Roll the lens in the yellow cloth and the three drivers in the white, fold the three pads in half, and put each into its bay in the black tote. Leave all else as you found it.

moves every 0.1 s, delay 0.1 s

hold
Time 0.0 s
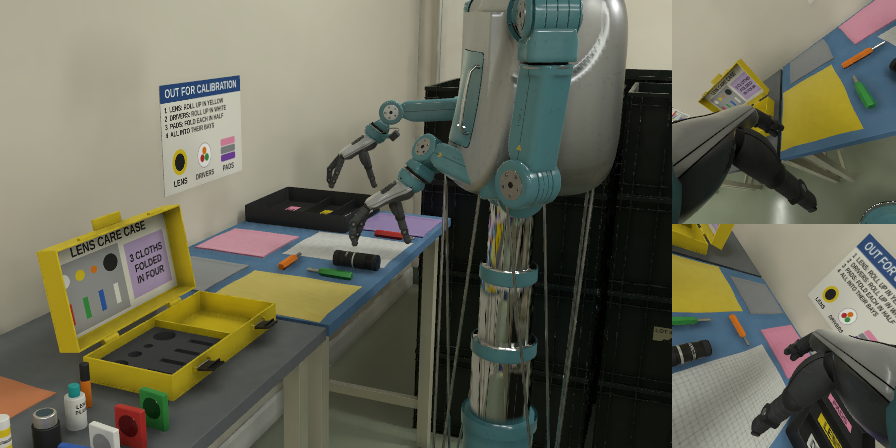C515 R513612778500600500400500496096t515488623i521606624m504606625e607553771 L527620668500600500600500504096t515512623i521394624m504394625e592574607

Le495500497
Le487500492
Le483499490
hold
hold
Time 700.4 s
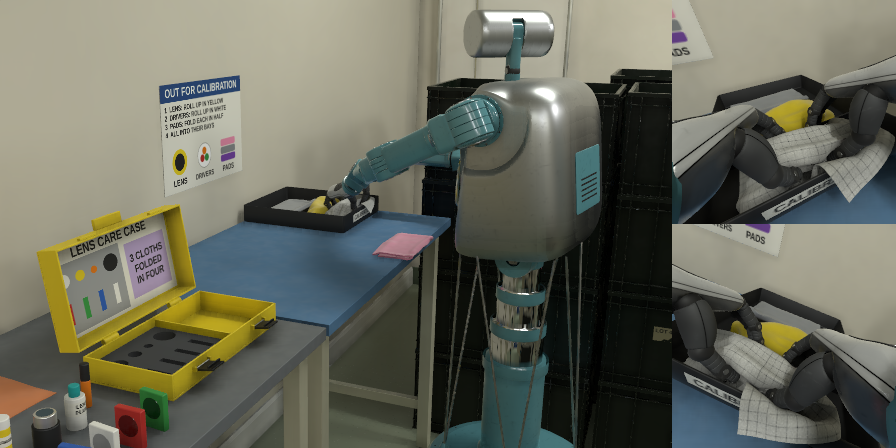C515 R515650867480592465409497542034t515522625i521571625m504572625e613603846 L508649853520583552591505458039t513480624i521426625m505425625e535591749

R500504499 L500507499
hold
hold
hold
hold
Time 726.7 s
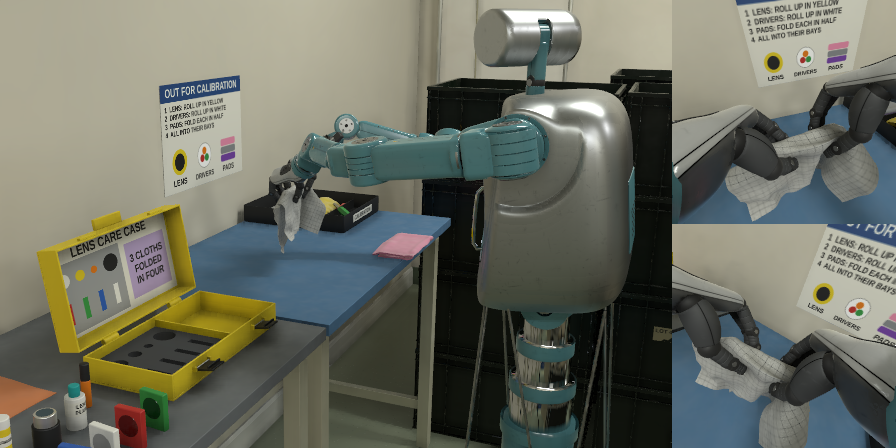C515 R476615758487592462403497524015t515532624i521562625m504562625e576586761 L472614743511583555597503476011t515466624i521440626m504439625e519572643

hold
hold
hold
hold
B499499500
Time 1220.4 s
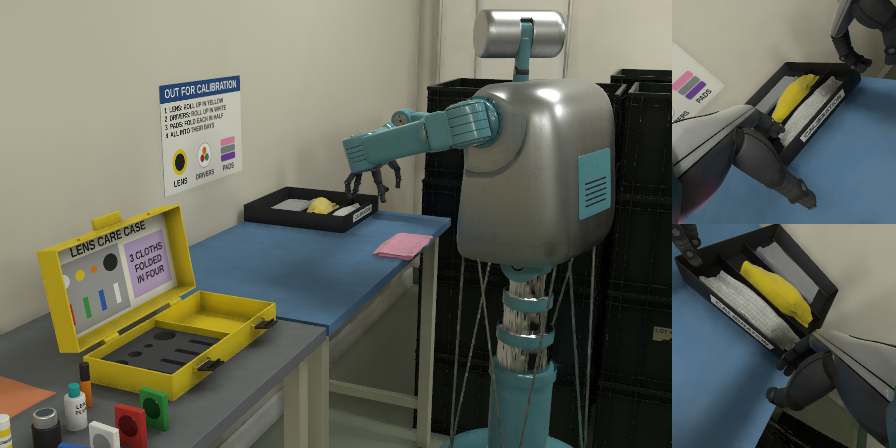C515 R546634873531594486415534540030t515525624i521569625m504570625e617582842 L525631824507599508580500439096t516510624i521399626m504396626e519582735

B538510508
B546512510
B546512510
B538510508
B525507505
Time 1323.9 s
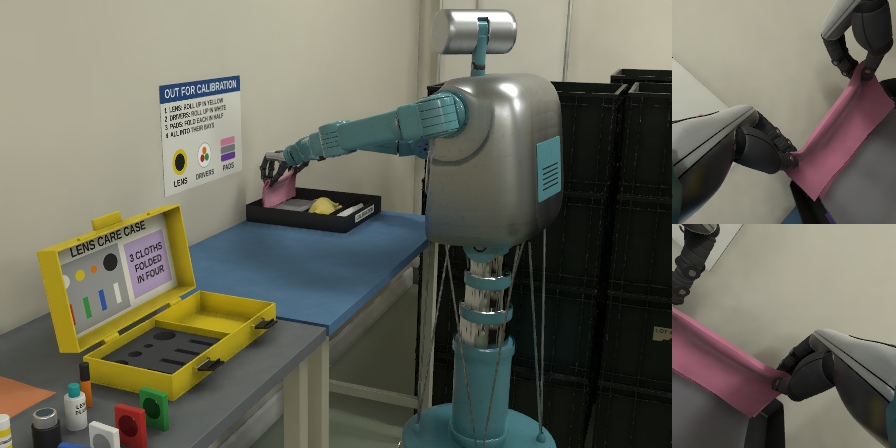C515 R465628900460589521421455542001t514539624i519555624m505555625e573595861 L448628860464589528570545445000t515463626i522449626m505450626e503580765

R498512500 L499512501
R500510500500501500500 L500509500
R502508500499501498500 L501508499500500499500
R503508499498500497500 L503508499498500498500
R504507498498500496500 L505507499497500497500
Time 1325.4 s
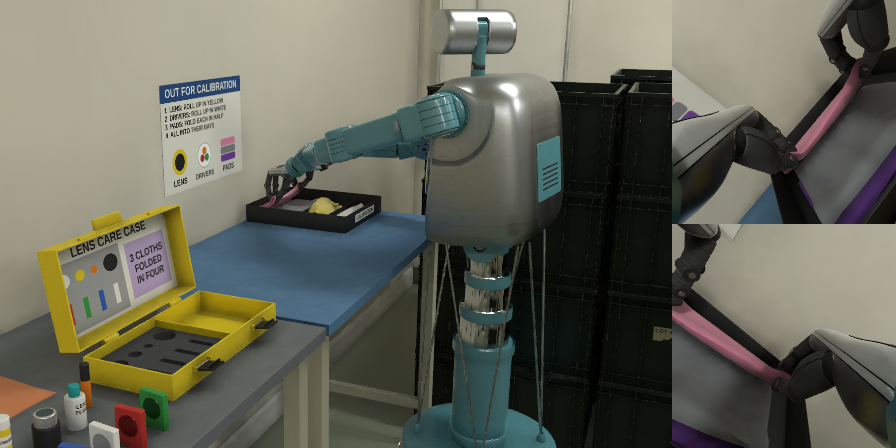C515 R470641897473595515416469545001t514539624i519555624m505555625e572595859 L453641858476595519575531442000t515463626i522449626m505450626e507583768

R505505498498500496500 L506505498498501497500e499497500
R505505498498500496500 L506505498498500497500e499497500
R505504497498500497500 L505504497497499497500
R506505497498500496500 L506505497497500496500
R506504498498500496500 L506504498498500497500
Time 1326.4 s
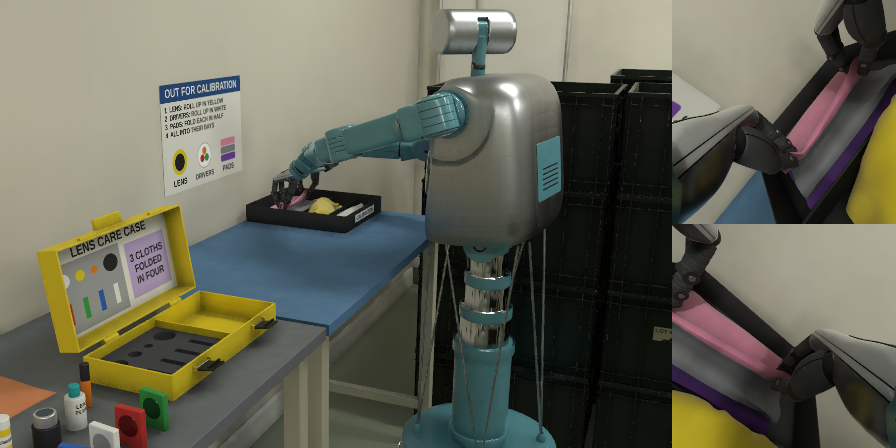C515 R476646895485598508413483546001t514539624i519555624m505555625e574597860 L459646855487599511578517439000t515463626i522450626m505450626e507583768

hold
L501500500
hold
hold
hold
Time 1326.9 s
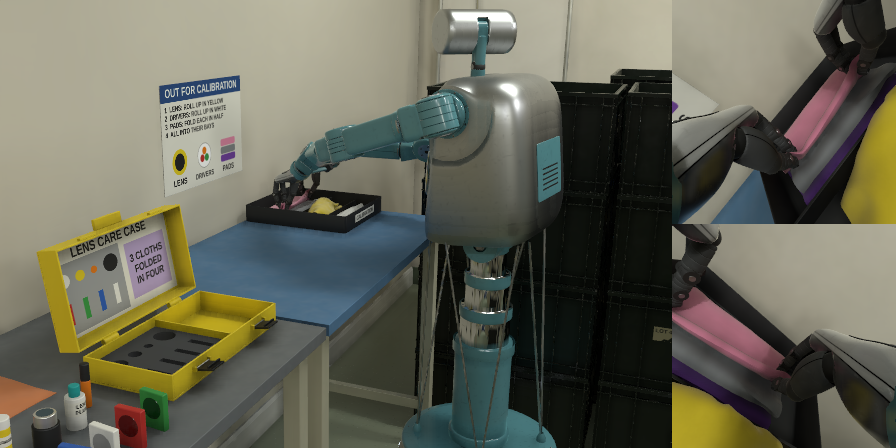C515 R477646894486599508413484546001t514539624i519555624m505555625e574597860 L460646855487599510578516439000t515463626i522450626m505450626e507583768

hold
L500500499
L501500499
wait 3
R501501500 L501501500499500499500
R502502499499500499500 L502502499
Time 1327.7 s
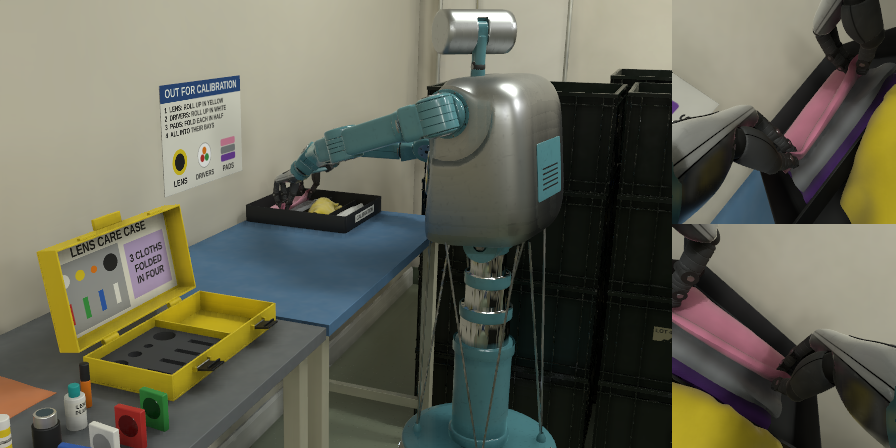C515 R477646894486599508413484546001t514539624i519555624m505555625e574597860 L460646855487599510578516439000t515463626i522450626m505450626e507583768

R503502499t503520492i501487496m500494498 L503502499499500499500t502473489i497515493m499506496
R502501499t502507497i501497499m500500499 L502501499t501485495i499505497m499501498
R503501499500500499500t500498501i501503501m500503501 L502500499t499500499i498493500m499492500
R503500499t500497501i500504501m500504501 L503500499t498496499i495497500m500498500
R502499499t500494501i500507501m500507501 L503499498t499502499i497494499m500493500
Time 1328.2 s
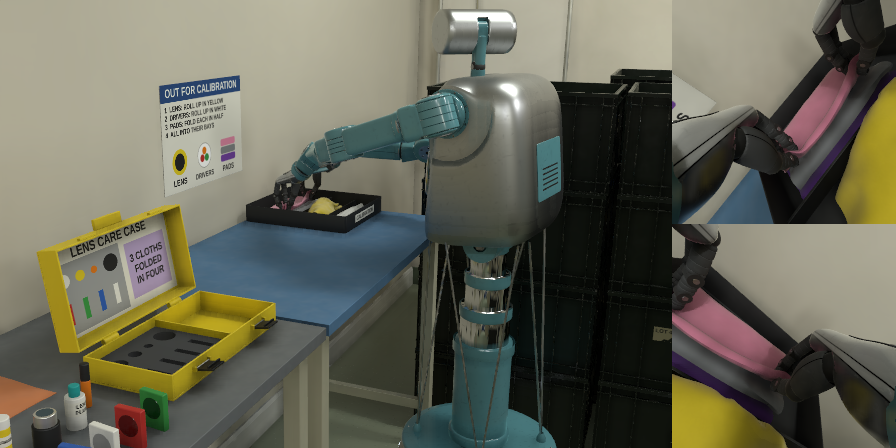C515 R478647894487599507413486546004t515537624i521556625m504556625e575598860 L461647854489599509578514439000t516462625i524447626m504447625e507583768

R502499499t500496500i500504500m500503500 L503499499t500501499i497497499m500497500
R502499499t500494500i500506500m500505500 L502498499t500507499i498491499m501490500
R503498499t500499500i500501500m500501500 L502498499t500504499i499495499m500497500
R503497499t500495500i500505500m500505500 L503497499t500507500i500493500m500494500
R503497498t500499500i500501500m500501500 L504497499t500504500i501498500m500498500
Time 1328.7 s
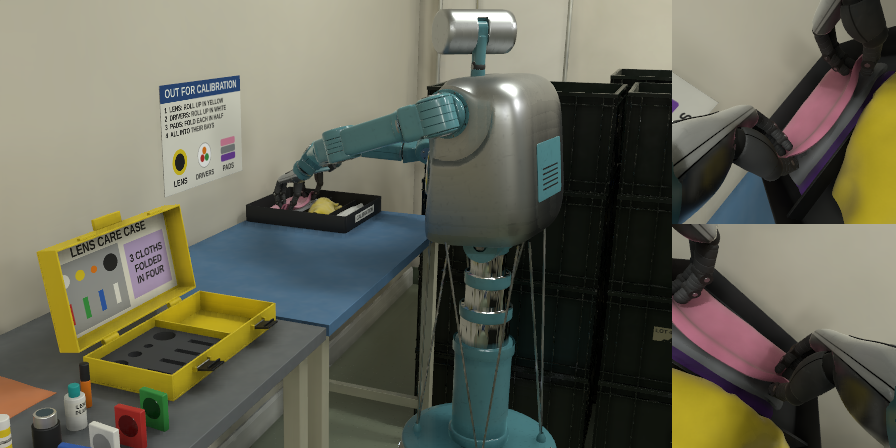C515 R479646893488599507412486546018t515530625i521563626m504563626e577599861 L463646853489599509578514439015t515467624i520438625m504438625e505583766

R504496498t500494500i500505500m500506500 L504495498t500507500i501494501m500493500
R504494498t500499500i500501500m500501500 L504494498t500504500i501498500m500497500
R504493499t500495500i500505500m500506500 L504494498t500506500i501495500m500495500
R504492499t500499500i500501500m500501500 L504493498t500503500i501498500
R505491498t500495500i500505500m500505500 L504491498t501505500i500495500m500496500
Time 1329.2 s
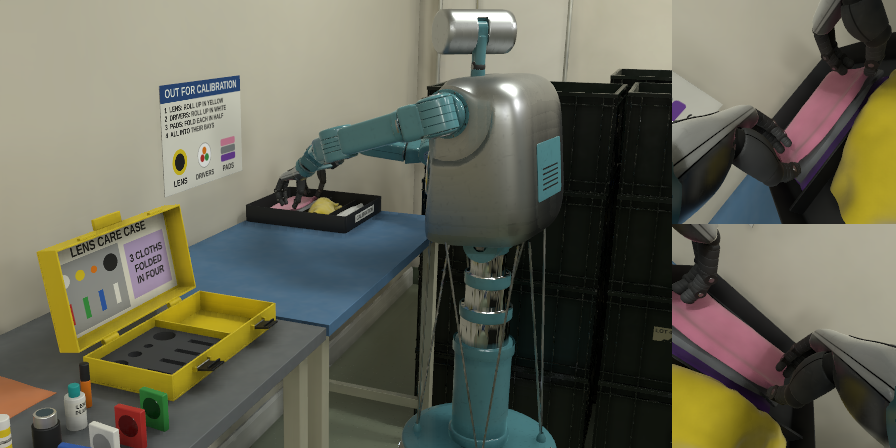C515 R481644892488599507412486546026t515526625i521567626m504567626e580601862 L465644853489599509578514439027t515474624i521432625m504432625e503582763

R505489498t500499500i500501500m500500499 L504489499m500497500
R504487498t501495500i500505500m500505500 L504486498t500504500i500496500m500496500
R504486498t501499500i500501500m500501500e504498507 L505484498
R505484498t500495499i500504499m500505500 L505484498t500503500i500497500m500497500e494489496
R505483498t500499500i500501500m500501500 L505484498t500503500m500497500
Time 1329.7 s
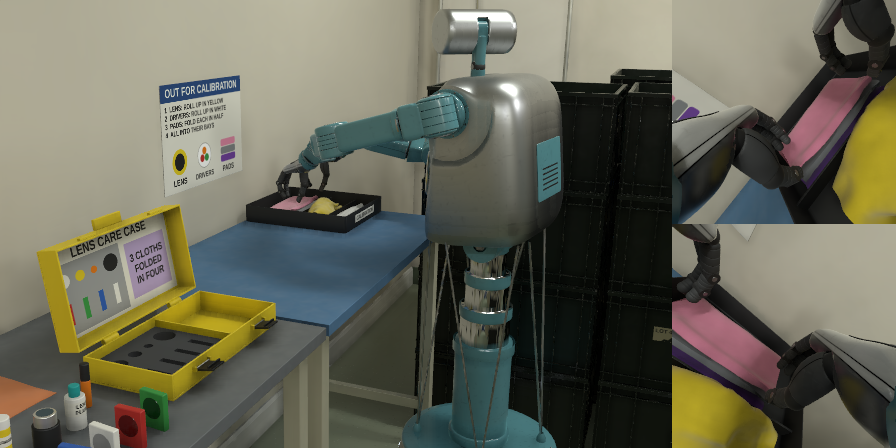C515 R484637891488599507412486546036t515522625i521572626m504572625e582602864 L467637852489599509578514439039t515480624i521426625m504426625e500579760

R504484498t500496500i500504500m500504500 L505484499m500498500
R503486499i500502500m500502500 L503486499i500498500
R502488499t500497500i500502500m500502500 L502488499
R502491499i500501500m500501500 L502491499
R501495500
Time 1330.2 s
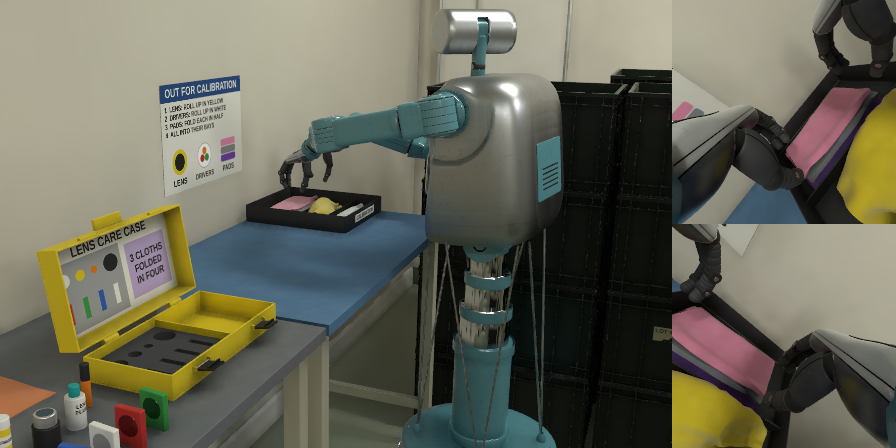C515 R486629891488599507413486546044t515518625i521576625m504576625e583601867 L469629851489599509578514439044t515483624i521423625m504424625e498575759

R500498500
L500500500
hold
hold
hold
B496500500
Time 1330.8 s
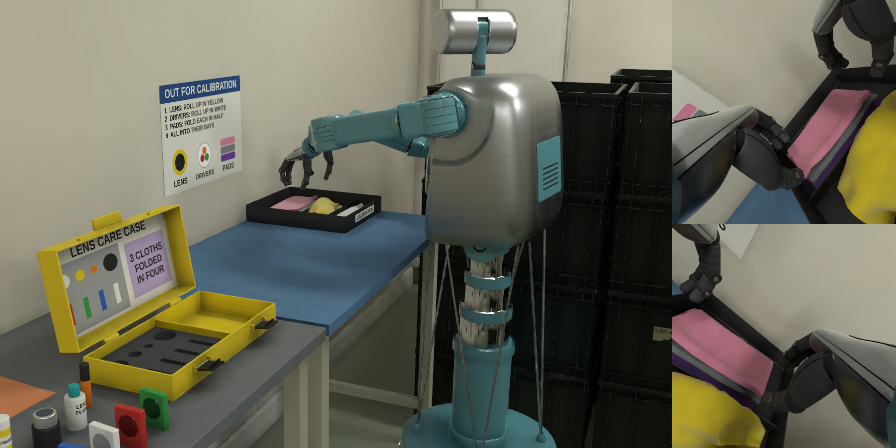C515 R486628890488599507412486546045t515517625i521576625m504577625e583601867 L470628851489599509578514439044t515483624i521423625m504424625e498574758

B487501501
B475502501
B462503502
B452503502
B445503503
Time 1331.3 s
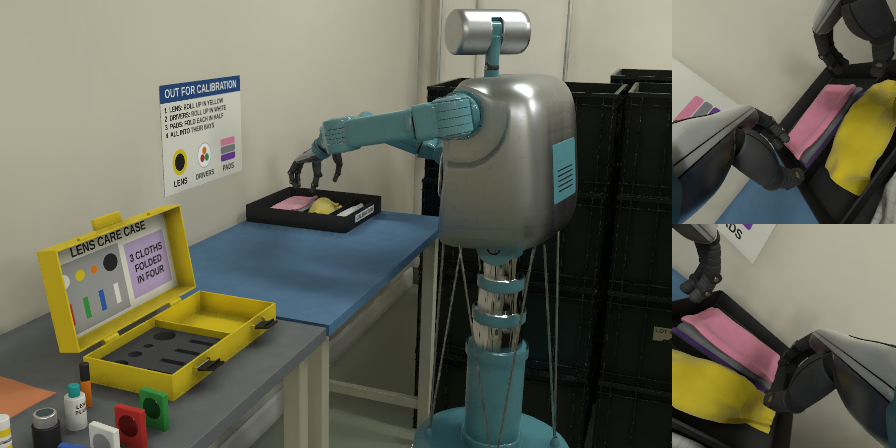C515 R496628882488599507412486546045t515517625i521576625m504577625e591601861 L479628842489599508578514439044t515483624i521423625m504424625e506574752

B441504503
B440504503
B443504503
B448503503
B456503502
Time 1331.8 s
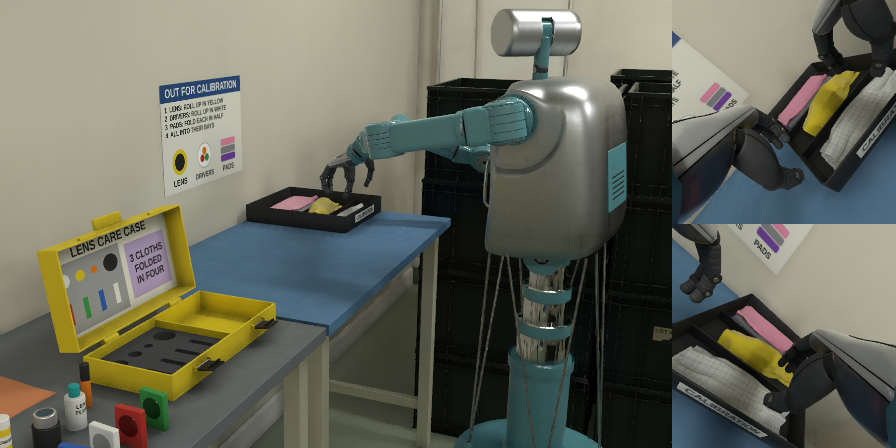C515 R521628861488599507412486545045t515517625i521576625m504577625e616601841 L505628821489599509579514440044t515483624i521423625m504424625e532574731

B466502501
B478502501
B491501501
hold
hold
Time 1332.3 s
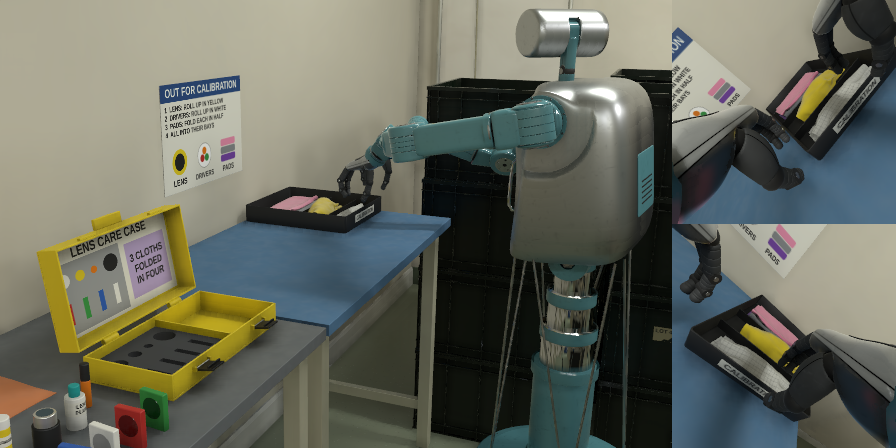C515 R531628852487599507412486544045t515517625i521576625m504577625e629601831 L516628812488599509579514441044t515483624i521423625m504424625e546574721

hold
hold
hold
hold
R502498498t500498500i500502500m500502500 L501498498t500502500i500499500m500498500
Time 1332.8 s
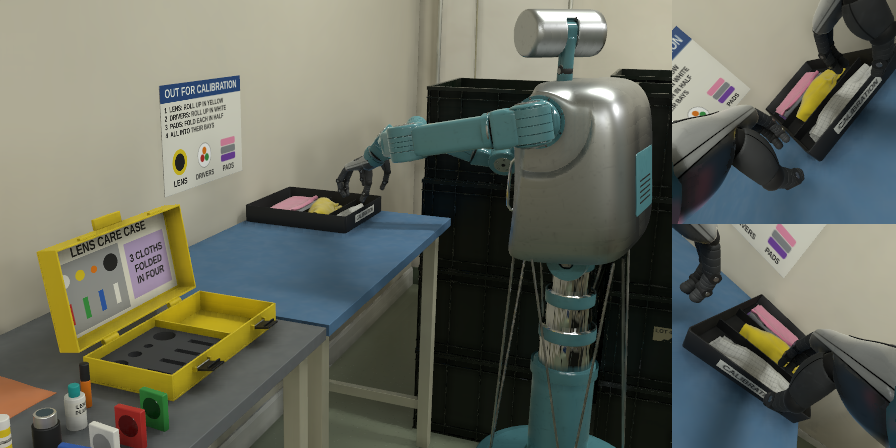C515 R531628853488599506412486544045t515517625i521576625m504577625e629601831 L515628813489599508579514441044t515483624i521423625m504424625e545574721

R504496496 L503496494t500503500i500497500m500497500
R506495494500499500500t500496500i500504500m500504500 L504494491500499500500t500504500m500496500
R506494493t500498500i500502500m500502500 L505494490
R507493492500499501500t500495500i500505500m500505500 L507493490500499501500t500505500i500496500m500496500
R508492492t500498500i500502500m500502500 L507493488t500502500i500498500m500498500
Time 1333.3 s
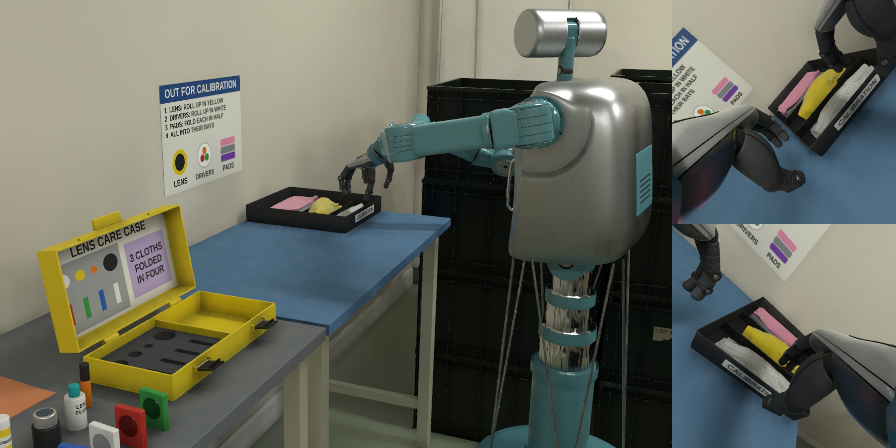C515 R533625850487599506411486543052t515514625i521580625m504580625e630602832 L517625809488599508580514441052t515486624i521420625m504419625e543574717

R509492491500499500500t500494500i500507500m500506500 L507492487500499500500t500506500i500494500m500494500
R509492490500499500500t500498500i500502500m500502500 L507491486501498500500t500502500i500498500m500498500
R509491489500499500500t501493500i500507500m500507500 L508491486t500507500i500493500m500494500
R509490490500498500500t501497500i500502500m500502500 L508491487500499500500t500502500i500499500m500499500
R509491490500498501500t500493500i500507500m500507500 L507491487500498500500t500506500i500494500m500494500
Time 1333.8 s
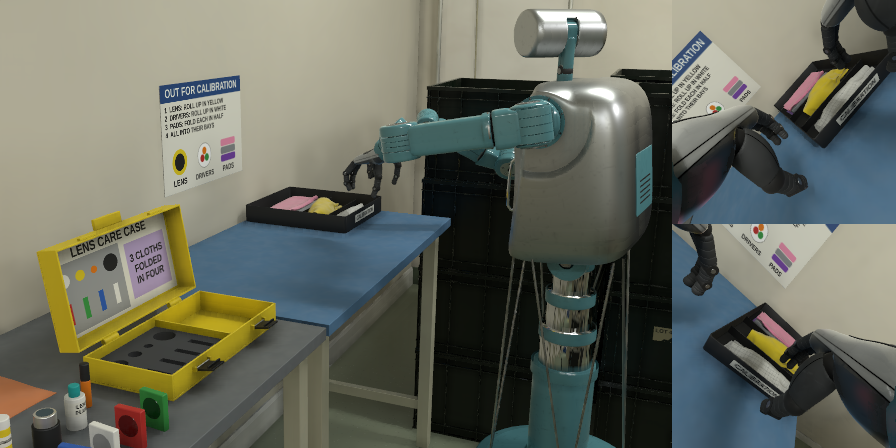C515 R538621844486599507410484542065t515507625i521587625m504587625e634605832 L521621802487599509581516443065t515493624i521413625m504413625e540572710

R509492490t500497500i500503500m500503500 L507491487t501501500i500499500m500499500
R508492491500499500500t500492500i500507500m500508500 L507492488500499501500t501506500i500493500m500493500e496493491
R508492492501499500500t500496500i500503500m500503500 L506492488t500501500i500499500m500499500
R507494493t500493500i500506500m500506500 L506493490500499500500t500507500i500494500m500494500
R506495493500499500500t500496500 L505494491t500502500i500499500m500499500
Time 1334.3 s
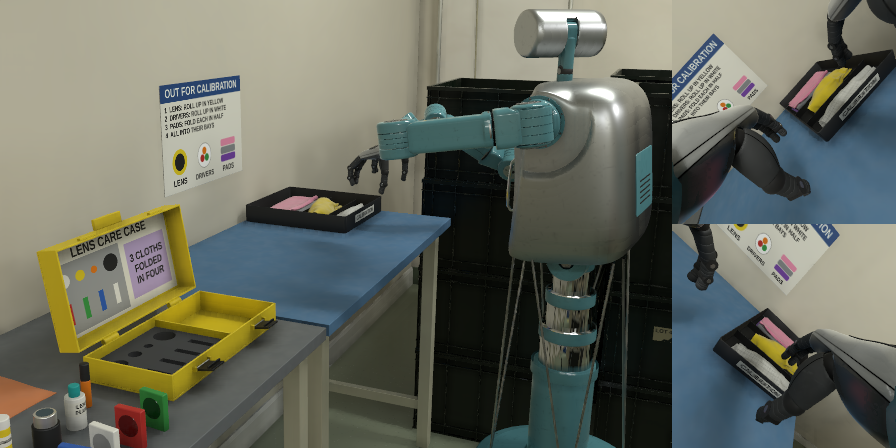C515 R543616840484599507410483539081t515499625i521594626m504594625e636606833 L525616795486598510582517445074t515498624i521408625m504408625e538570705

R504496495t500496500i500504500m500504500 L504496493t500507500i500494500m500493500
R503496497 L503497496i500495500
L501498498500499500500
Rm500501500
hold
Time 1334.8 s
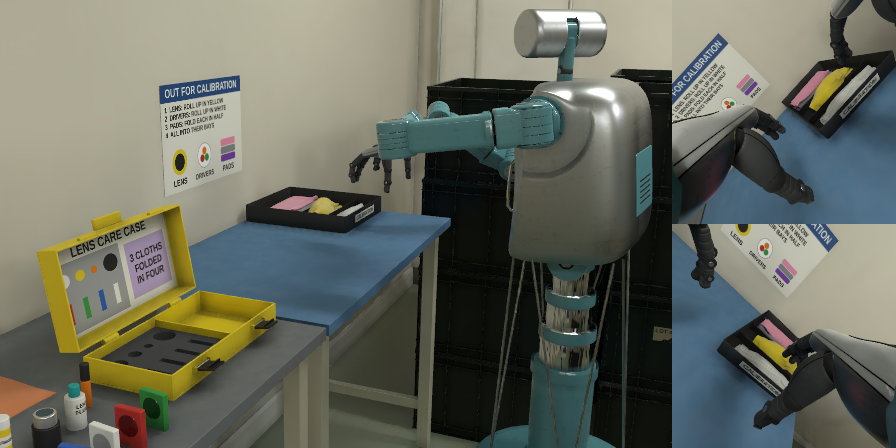C515 R544614838484599507409483539090t515494625i521599626m504599626e637607833 L526614792486598510583517446089t515505624i521401625m504401625e537569702

hold
hold
R500500499
hold
hold
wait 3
